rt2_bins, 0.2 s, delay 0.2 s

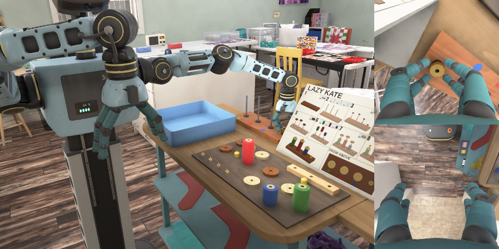R 508 -43 1154, 0 0 -100, 0 100 0, 112, tips 19 -66 131, 19 66 131, -19 66 131, -19 -66 131. L 222 769 877, 0 0 -100, -87 -49 0, 25, tips 18 21 131, 19 -20 131, -19 -20 131, -19 21 131. Base. Camera 1049 -229 1408, -80 48 -37, 53 85 -5

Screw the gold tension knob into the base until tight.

0 128 128 128 128 128 128 0 128 128 128 128 128 128 128 128 128 128 128 128 128 128 128 128 128 128 216 128 123 128 128 133 128 128 132 128 128 123 128 128 128 128
